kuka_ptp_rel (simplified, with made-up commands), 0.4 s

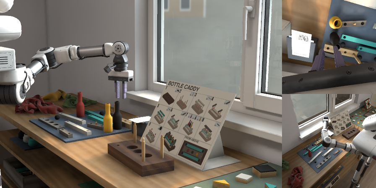R joints -49 105 82 96 73 97 104, 752 -11 174, -1 0 -100, -46 89 0, 24. Torso joints 586. Base. Camera -245 -1674 538, 55 82 -18, 83 -56 0

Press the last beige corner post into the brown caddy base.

PTP_REL {A1 -3.60, A2 -0.57, A3 1.85, A4 -9.72, A5 2.07, A6 1.15, A7 3.81}
